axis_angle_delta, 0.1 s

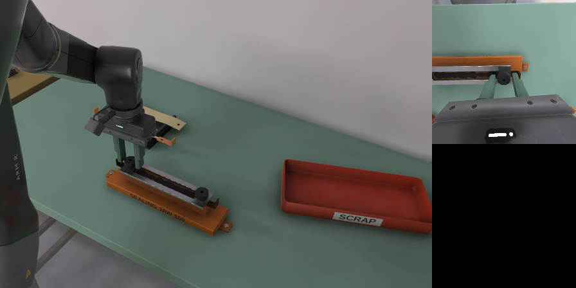R 380 -286 80, 0 0 -100, 79 61 0, 35. Camera -251 -117 666, 66 -40 -64, -48 -88 6

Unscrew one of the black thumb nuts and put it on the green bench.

position: 0.0 0.0 0.0; rotation: -0.01 0.00 -1.00 26.5
